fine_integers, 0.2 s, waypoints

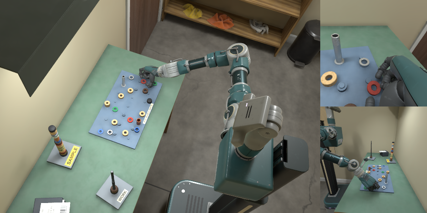R 508 -477 17, 31 30 -90, 72 -69 1, 25, tips 17 19 107, 17 74 108, 6 43 74, -10 40 66, -21 39 59. Camera 335 460 1332, 3 -52 -85, -97 -22 10
50814,-47722,1737,-26844,-11476,-6115,2491,1677,1898,10677,1652,7448,10764,632,4332,7431,-965,4049,6621,-2130,3936,5914

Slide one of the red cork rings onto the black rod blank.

50895,-47825,1548,-26718,-11669,-5898,2477,1671,1890,10679,1655,7452,10760,628,4339,7480,-966,4052,6636,-2100,3914,5933
